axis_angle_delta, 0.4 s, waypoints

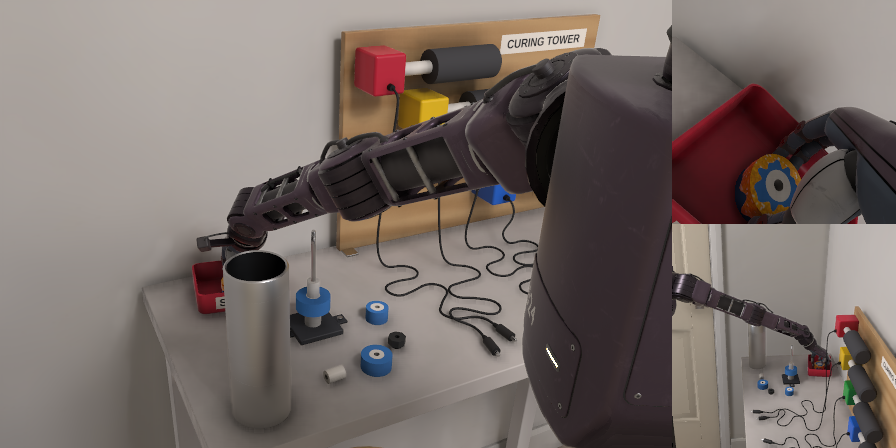R 463 -616 27, 0 0 -100, 39 -92 0, 44, tips 13 10 105, 21 67 106, 5 66 105, -8 35 47, -18 36 42. Base. Camera 255 379 642, 3 -89 -45, -100 -4 2

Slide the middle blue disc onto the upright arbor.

position: 0.1 0.0 1.7; gripper: 5.6; thumb: 0.0 -0.5 0.0; index: -0.1 0.7 0.0; middle: 0.0 0.8 0.0; ring: 0.0 -0.1 0.5; little: 0.0 -0.2 0.4
base: 0.0 0.0 0.0
